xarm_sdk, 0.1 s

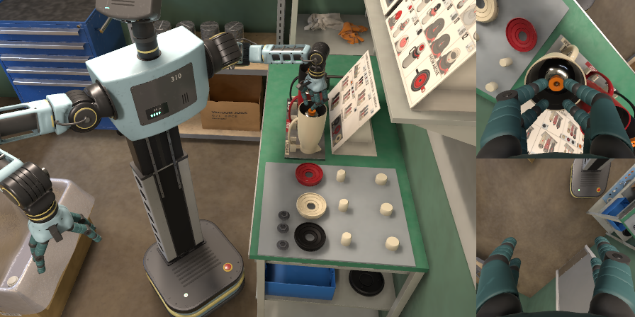R 380 -418 492, 0 0 -100, 0 100 0, 112, tips 19 -66 131, 19 66 131, -19 66 131, -19 -66 131. L 152 581 268, 0 0 -100, -100 4 0, 21, tips 19 19 131, 19 -19 131, -19 -19 131, -19 19 131. Base. Camera 1029 -362 1284, -58 38 -72, 58 81 -4
right.set_servo_cartesian([380.4, -418.0, 491.9, 179.9, -0.1, 180.0])
right.set_gripper_position(850)
right.move_thumb(18.6, -65.9, 131.2)
right.move_index(18.6, 65.7, 131.2)
right.move_middle(-18.6, 65.7, 131.2)
right.move_ring(-18.6, -65.7, 131.2)
left.set_servo_cartesian([152.1, 581.3, 267.8, -179.9, 0.2, -92.0])
left.set_gripper_position(164)
left.move_thumb(18.5, 18.5, 130.8)
left.move_index(18.6, -19.2, 130.6)
left.move_middle(-18.6, -18.8, 130.8)
left.move_ring(-18.6, 18.9, 131.0)
base.move(0.0, 0.0, 0.0)

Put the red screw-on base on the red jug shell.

right.set_servo_cartesian([380.5, -417.9, 491.9, 179.9, -0.1, 180.0])
left.set_servo_cartesian([152.7, 581.2, 269.9, -180.0, 0.1, -92.1])
left.move_thumb(18.7, 19.3, 131.2)
left.move_index(18.6, -19.3, 130.7)
left.move_middle(-18.6, -19.1, 130.9)
left.move_ring(-18.6, 19.2, 131.1)
